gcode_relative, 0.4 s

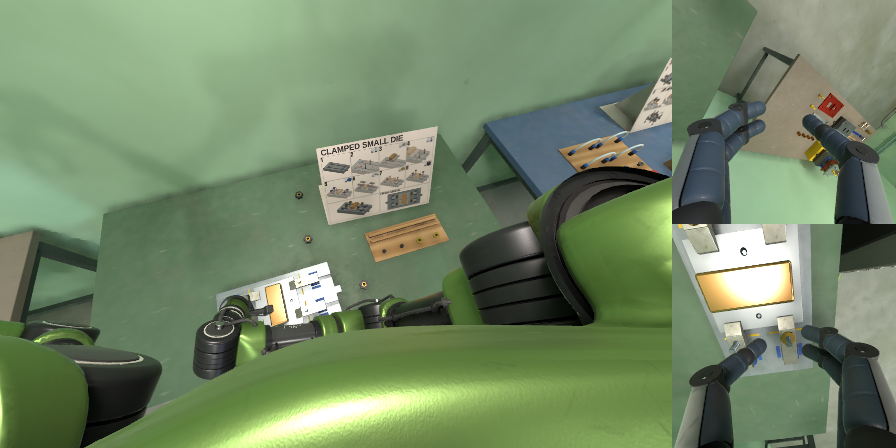R 194 198 142, -4 0 -100, -100 -1 4, 38, tips 0 -28 145, 12 27 147, -12 27 146. L 207 779 483, -11 37 -92, -54 76 37, 40, tips 0 29 146, 12 -28 147, -12 -28 147. Base. Camera 91 -10 856, 42 -11 -90, -25 -97 0

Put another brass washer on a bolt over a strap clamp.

T1 G91 G1 X22.4 Y-106.0 Z-1.3 A-0.1 B-0.2 C-9.6 S38.5
T2 G91 G1 X0.1 Y-0.8 Z0.4 A0.0 B0.0 C0.0 S40.2
